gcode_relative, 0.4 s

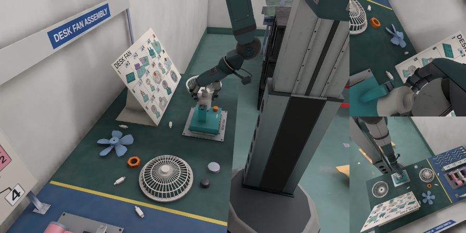R 80 -375 132, -18 -10 -98, 28 -96 5, 46, tips 16 16 124, 22 76 125, 4 77 126. Base. Camera 778 -290 608, -74 -22 -63, -26 97 -4

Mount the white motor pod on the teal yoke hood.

G91 G1 X0.4 Y0.1 Z-10.0 A0.0 B0.0 C0.0 S31.5
